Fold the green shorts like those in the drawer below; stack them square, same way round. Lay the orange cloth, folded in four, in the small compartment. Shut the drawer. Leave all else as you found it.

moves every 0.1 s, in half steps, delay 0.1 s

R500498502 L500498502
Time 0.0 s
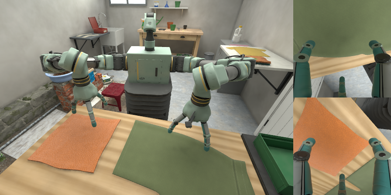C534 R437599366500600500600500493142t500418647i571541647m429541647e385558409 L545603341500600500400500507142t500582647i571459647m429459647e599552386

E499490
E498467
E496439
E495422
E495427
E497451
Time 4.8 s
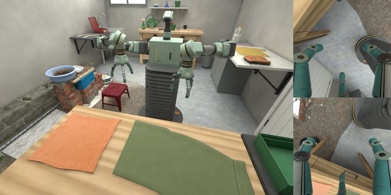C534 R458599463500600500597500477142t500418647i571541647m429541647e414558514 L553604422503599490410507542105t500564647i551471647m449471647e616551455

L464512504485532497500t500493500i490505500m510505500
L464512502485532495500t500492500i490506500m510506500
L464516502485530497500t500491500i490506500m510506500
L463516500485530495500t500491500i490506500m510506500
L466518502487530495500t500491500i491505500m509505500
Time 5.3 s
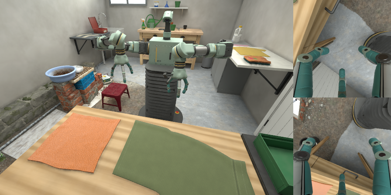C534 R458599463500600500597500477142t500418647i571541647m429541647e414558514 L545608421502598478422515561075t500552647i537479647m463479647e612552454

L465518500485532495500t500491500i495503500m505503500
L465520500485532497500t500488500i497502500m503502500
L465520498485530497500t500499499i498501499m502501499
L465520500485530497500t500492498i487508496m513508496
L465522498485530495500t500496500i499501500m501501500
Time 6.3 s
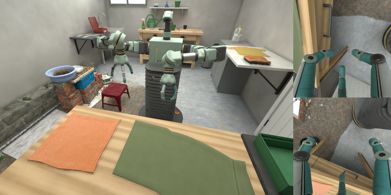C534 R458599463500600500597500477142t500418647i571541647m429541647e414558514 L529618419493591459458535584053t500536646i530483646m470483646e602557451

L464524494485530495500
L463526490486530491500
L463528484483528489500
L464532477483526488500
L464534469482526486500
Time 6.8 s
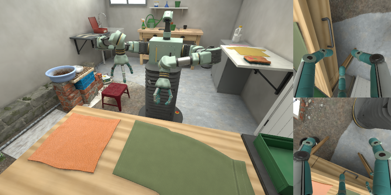C534 R458599463500600500597500477142t500418647i571541647m429541647e414558514 L520624416489586450479547586054t500535646i531483646m470483646e596559450

L462538461484526485500e455534494
L461538456484528485500
L462542451485526487500
L463542447483526488500
L466542448483524488500
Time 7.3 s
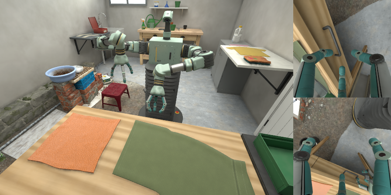C534 R458599463500600500597500477142t500418647i571541647m429541647e414558514 L511633406488581443502558582054t500535646i531483646m469483646e586566449

L468538450485524487500
L472532459487520489500
L478524468490516492500
L488514482
hold
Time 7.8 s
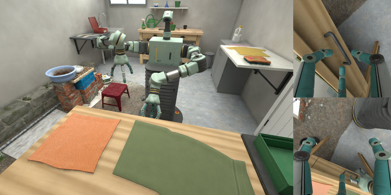C534 R458599463500600500597500477142t500418647i571541647m429541647e414557514 L505640397486577438517564575054t500535646i531483646m469483646e579572450

hold
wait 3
L504496501
L505494503
hold
hold
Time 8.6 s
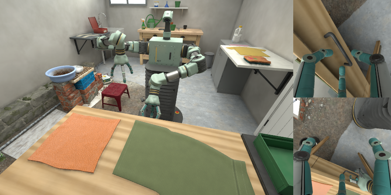C534 R458599463500600500597500477142t500418647i571541647m429541647e414557514 L505640397485577438518564575054t500535646i531483646m469483646e579572450

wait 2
L502500500
L501504496
L501506494
L500508492
L500508492
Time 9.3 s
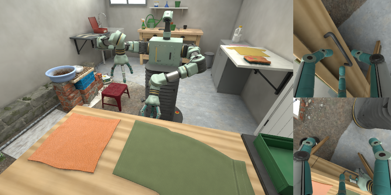C534 R458599463500600500597500477142t500418647i571541647m429541647e414557514 L505641396485577438518564575054t500535646i531483646m469483646e579573450

L500508492
L500508492
L500506492
L500508492
L501506494
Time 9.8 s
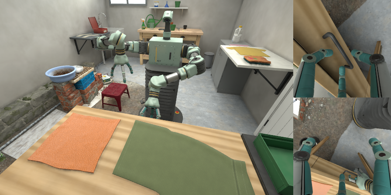C534 R458599463500600500597500477142t500418647i571541647m429541647e414557514 L505643394485577438518564575054t500535646i531483646m469483646e578575450

L500508492
L500508492
L498508492
L499508494
L501506494
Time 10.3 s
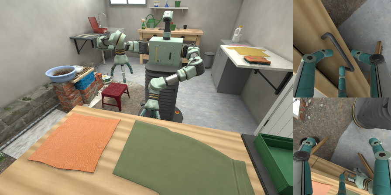C534 R458599463500600500597500477142t500418647i571541647m429541647e414557514 L504646392485577438518564575054t500535646i531483646m469483646e576578450

L501508494
L500506492498500500500
L500508492
L500508492
L500508492
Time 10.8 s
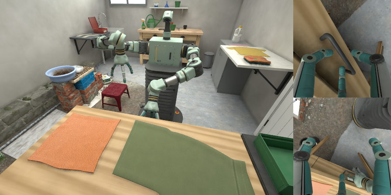C534 R458599463500600500597500477142t500418647i571541647m429541647e414557514 L504648390485576437518565574054t500535646i531483646m469483646e575580450

L500508492
L500506492
L501504494
hold
hold
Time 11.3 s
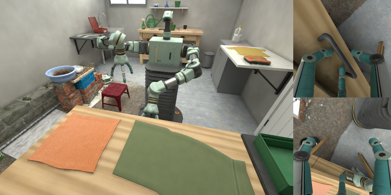C534 R458599463500600500597500477142t500418647i571541647m429541647e414557514 L503650388485576437518565574054t500535646i531483646m469483646e574582450

hold
Lt500496500i497502500m503502500
Lt500495500i496502500m504502500
Li496502500m504502500
L502498502t500495500i496502500m504502500
Lt500496500i496502500m504502500
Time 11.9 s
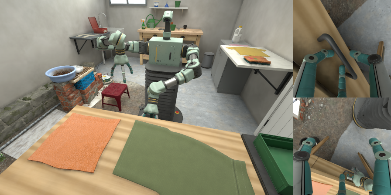C534 R458599463500600500597500477142t500418647i571541647m429541647e414557514 L503650388485576437518565574044t500530646i527485646m473485646e574582450

Lt500495500i496502500m504502500
Lt500496500i496502500m504502500
Lt500496500i496502500m504502500
Lt500496500i496502500m504502500
Lt500496500i496502500m504502500
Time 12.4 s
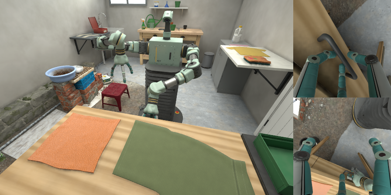C534 R458599463500600500597500477142t500418647i571541647m429541647e414557514 L503650388485576437518565574031t500523646i521488646m479488646e574582450

Lt500496500i496502500m504502500
Lt500496500i496502500m504502500
Lt500496500i496502500m504503500
Lt500496500i496503500m504503500
Lt500496500i496503500m504503500
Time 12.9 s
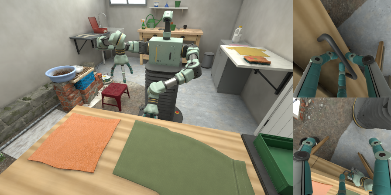C534 R458599463500600500597500477142t500418647i571541647m429541647e414557514 L503650388485576437518565574019t500517646i515491647m485491647e574582451

Lt500496500i496503500m504502500
Lt500496500i496502500m504502500
Lt500496500i496502500m504502500
Lt500495500i496502500m504503500
Lt500501500i496503500m504503500
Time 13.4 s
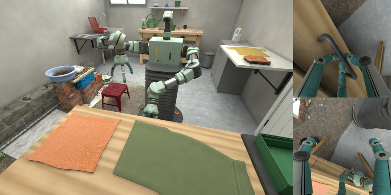C534 R458599463500600500597500477142t500418647i571541647m429541647e414557514 L503650388485576437518565574007t500512647i510494647m490494647e574582451

Li495503500m505503500
Li495503500m505502500
Lt500496499i496502498m504502498
Lt500485494i484509489m516509489
Lt500475485i472515475m528515475
Lt500469478i465519464m535519464
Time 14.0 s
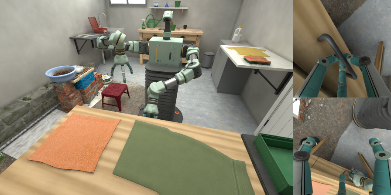C534 R458599463500600500597500477142t500418647i571541647m429541647e414557514 L503650388485576437518564574000t500510646i506499646m494499646e574582450

L502494502i466518465m534518465
hold
Lt500503501i499499502m501498502
Lt500492496i488505493m512505493
Lt500480487i475513479m526512479
Lt500469478i465518463m536518463
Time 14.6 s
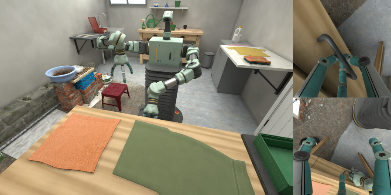C534 R458599463500600500597500477142t500418647i571541647m429541647e414557514 L503650388485576437518565574000t500511646i506499646m494499646e574582450

L503496503t500470478i465517464m535517464
L505494511i466517465m534517465
L507494521i466517466
L510494535
L513494548
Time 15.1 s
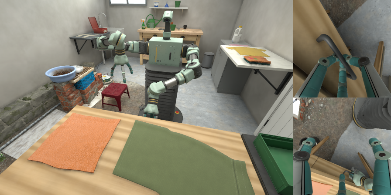C534 R458599462500600500597500477142t500418647i571541647m429541647e414557514 L503651388485576437518565574000t500508645i505499645m495499645e575581450

L515492564t500473480i466519465
L517492574
L518492578
L517492576
L517492576
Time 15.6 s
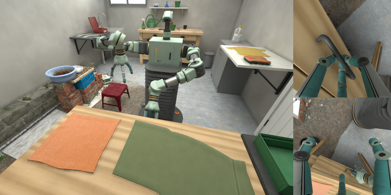C534 R458599462500600500597500477142t500418647i571541647m429541647e413557515 L506651398485576437517565574000t500507645i505497646m496497645e579578449

L519492574
L519492576
L519492576
L519492576
L519492576
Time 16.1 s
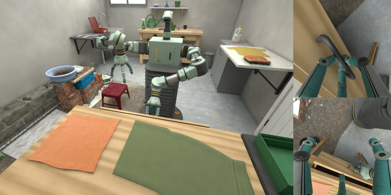C534 R458599462500600500597500477142t500418647i571541647m429541647e413557515 L509651410485576437517565574000t500507645i505497646m496497645e582575449

L519492576
L519492576
L519492576
L519492576
L519492576
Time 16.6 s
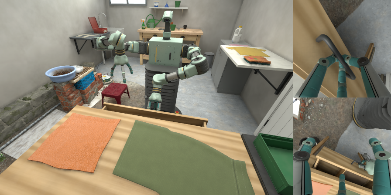C534 R458599462500600500597500477142t500418647i571541647m429541647e413557514 L511651422485576437517565574000t500507645i505497646m496497645e582572449

L519492576
L519492576
L519492576
L520492578
L519492576
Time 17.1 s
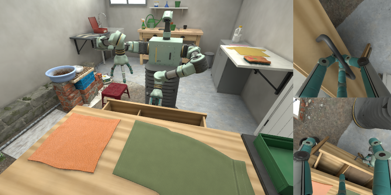C534 R458599462500600500597500477142t500418647i571541647m429541647e413557514 L514651434485576437517565574000t500507645i505497646m496497645e579570450

L519492574
L518492570
L516492562
L516492552
L513492538
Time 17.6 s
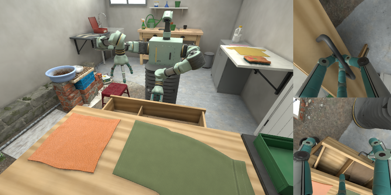C534 R458599462500600500597500477142t500418647i571541647m429541647e413557514 L517651445485576437517565574000t500507645i505497646m495497645e573565451

hold
hold
hold
R514498497 Le493484504
R524500488
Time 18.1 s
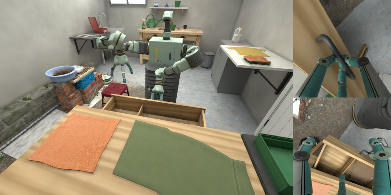C534 R458599462500600500597500477142t500418647i571541647m429541647e414557514 L517651446485576437517565574000t500507645i505497646m496497645e572564452

R539504475500500498500
R550506466499500496500
R558510458
R564510455497500497500
R565512452497500497500
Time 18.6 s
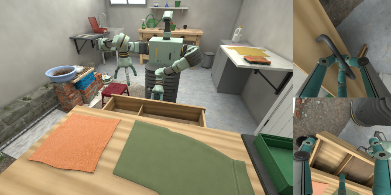C534 R468602454502600500597498477142t500418647i571541647m429541647e421559505 L517651446485576437517565574000t500507645i505497646m496497645e571562452

R567510452497500495500
R567512452
R567510452497500497500
R567510452497500497500
R565510452497500495500
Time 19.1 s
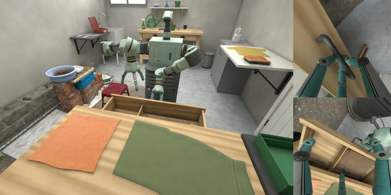C534 R481605443505600499597495477142t500418647i571541647m429541647e432561494 L517651446485576437517565574000t500507645i505497646m496497645e571562452

R565510452
R565512452499500496500
R567512452499500496500
R567512452
R565510454497500497500
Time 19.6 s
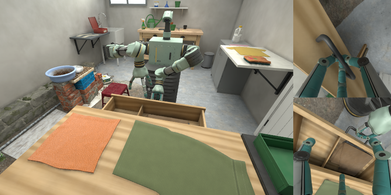C534 R495608431509600499597491477142t500418647i571541647m429541647e445564485 L517651446485576437517565574000t500507645i505497646m496497645e571562452

R565510452497500497500
R565510452497500495500
R565512452497500495500
R562510457
R559510460497502497500
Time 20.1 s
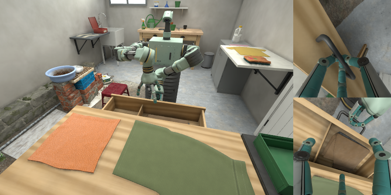C534 R509611420512599498597488477142t500418647i571541647m429541647e461565478 L517651446485576437517565574000t500507645i505497646m496497645e571562452

R548506467
R537504475
R522500489498500498500
R512498497
R503496503
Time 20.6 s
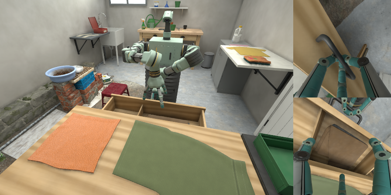C534 R516613414513599497596486477142t500418647i571541647m429541647e470566475 L517651446485576437517565574000t500507645i505497646m496497645e571562452

hold
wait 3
R502494508
R502492510
hold
R502492510
